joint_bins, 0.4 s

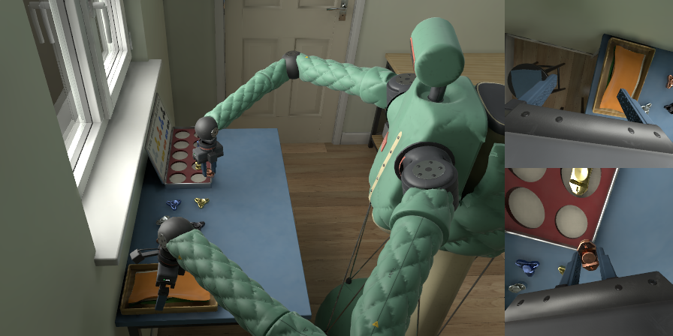R joints 79 44 -93 101 79 -80 108, 772 -186 76, 0 0 -100, -75 -66 0, 30. L joints 73 71 -74 111 73 -81 50, 748 475 212, 26 5 -97, 20 -98 0, 110. Torso joints 633. Base. Camera 427 1175 1217, 10 -77 -63, -99 -14 2

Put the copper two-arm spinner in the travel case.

129 141 130 109 134 132 143 46 128 128 128 128 128 128 128 255 127 128 128 128
